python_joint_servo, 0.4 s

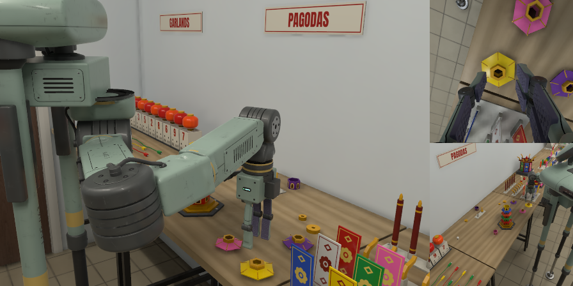R joints 81 90 -80 137 -82 96 -87, 545 -71 82, 0 0 -100, 60 80 0, 45. Torso joints 617. Base. Camera 402 -844 507, 7 96 -27, 100 -7 1
arm.servo_j([1.411, 1.579, -1.401, 2.384, -1.437, 1.680, -1.511])
arm.gripper.move(0.045)
torso.move(0.617)
base.move(0.000, 0.000, 0.000)

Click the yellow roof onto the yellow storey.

arm.servo_j([1.424, 1.573, -1.419, 2.361, -1.457, 1.682, -1.569])
